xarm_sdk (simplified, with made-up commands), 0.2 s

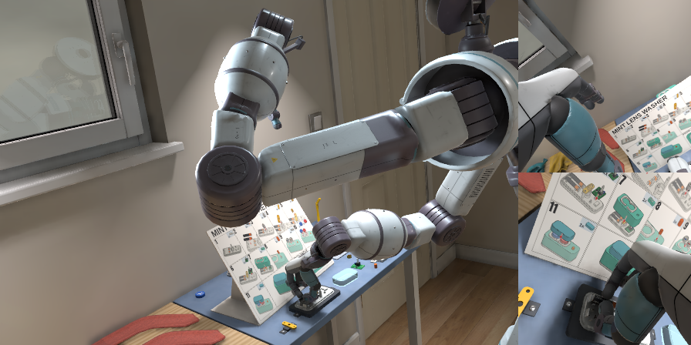R 500 214 25, 3 -1 -100, 98 -17 3, 0, tips 25 43 132, 28 68 135, 9 56 79. L 536 273 559, 0 0 -100, -100 0 0, 119, tips 22 14 152, 30 -130 154, 6 -130 154. Base. Camera -348 1169 740, 69 -69 -24, -72 -68 -14
right.set_servo_cartesian([500.2, 213.5, 25.0, 178.0, 0.3, 80.1])
right.set_gripper_position(0)
right.move_thumb(24.6, 43.1, 132.5)
right.move_index(27.8, 67.9, 135.1)
right.move_middle(8.6, 55.9, 78.5)
left.set_servo_cartesian([535.8, 272.6, 559.5, 179.9, 0.0, -90.0])
left.set_gripper_position(850)
left.move_thumb(21.5, 13.7, 151.9)
left.move_index(29.9, -129.6, 153.6)
left.move_middle(5.8, -130.1, 154.5)
base.move(0.0, 0.0, 0.0)

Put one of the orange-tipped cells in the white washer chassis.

right.set_servo_cartesian([500.2, 213.5, 23.0, 178.0, 0.3, 80.1])
right.move_thumb(25.0, 46.2, 131.3)
right.move_index(28.4, 64.3, 133.0)
right.move_middle(8.6, 55.9, 78.4)
left.set_servo_cartesian([535.8, 272.3, 559.8, 180.0, 0.0, -90.0])
base.move(-0.1, -0.1, 0.0)
